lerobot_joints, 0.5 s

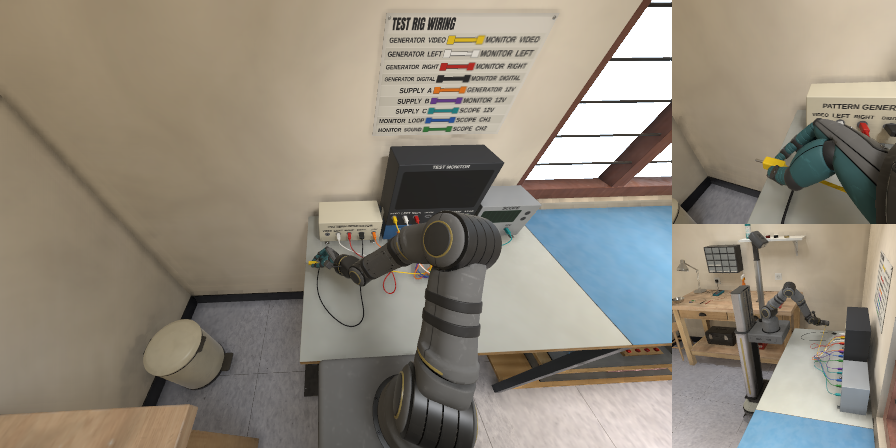R joints 21 38 33 127 -34 -32 56, 479 204 76, 6 76 -64, 100 -7 0, 2, tips 13 28 104, 13 48 105, 6 38 53. Torso joints 563. Base. Head -3 45. Camera 21 154 718, 71 -4 -71, -5 -100 0
{"j1.pos": 21.0, "j2.pos": 38.2, "j3.pos": 32.9, "j4.pos": 127.2, "j5.pos": -33.8, "j6.pos": -32.5, "j7.pos": 56.1, "grip.pos": 3, "thumb_x.pos": 13.4, "thumb_y.pos": 28.3, "thumb_z.pos": 104.2, "index_x.pos": 13.3, "index_y.pos": 48.1, "index_z.pos": 105.5, "middle_x.pos": 5.5, "middle_y.pos": 37.8, "middle_z.pos": 52.6, "t1.pos": 563.1, "forward.pos": 0.0, "left.pos": 0.0, "turn_left.pos": 0.0, "pan.pos": -3.0, "tilt.pos": 44.9}

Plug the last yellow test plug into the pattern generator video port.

{"j1.pos": 11.8, "j2.pos": 39.1, "j3.pos": 30.7, "j4.pos": 122.5, "j5.pos": -21.7, "j6.pos": -30.6, "j7.pos": 51.2, "grip.pos": 0, "thumb_x.pos": 14.4, "thumb_y.pos": 37.1, "thumb_z.pos": 101.5, "index_x.pos": 14.5, "index_y.pos": 38.6, "index_z.pos": 102.3, "middle_x.pos": 5.5, "middle_y.pos": 37.9, "middle_z.pos": 52.5, "t1.pos": 563.1, "forward.pos": 0.2, "left.pos": 0.0, "turn_left.pos": 0.0, "pan.pos": -3.2, "tilt.pos": 44.9}
